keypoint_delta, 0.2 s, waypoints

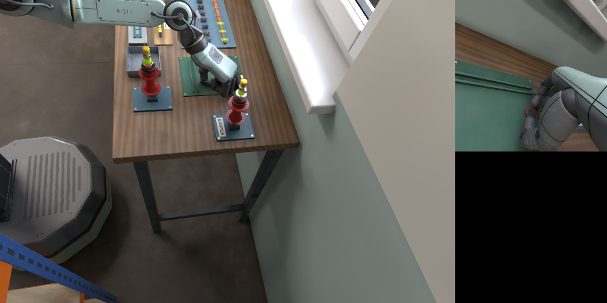R 59 684 646, 2 100 -1, 94 -2 -34, 12, tips 22 33 128, 24 75 130, 8 52 89, -13 49 79. Base. Camera 1467, 11 85 52, 99 -13 0

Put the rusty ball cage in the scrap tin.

R500499500504500498496500502t500502499i500496499m500500496r500500496 B500500500
